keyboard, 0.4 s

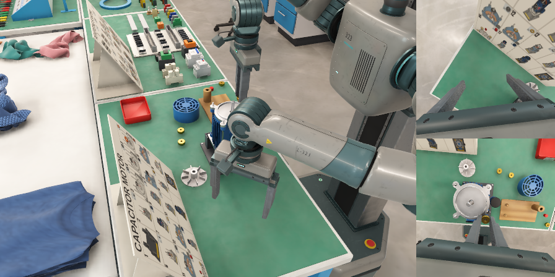R 105 599 893, 0 100 0, -25 0 97, 23. L 82 671 531, -1 100 0, -89 -1 45, 122. Base. Camera 1621, 0 66 75, 100 0 0

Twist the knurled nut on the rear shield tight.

R> z15
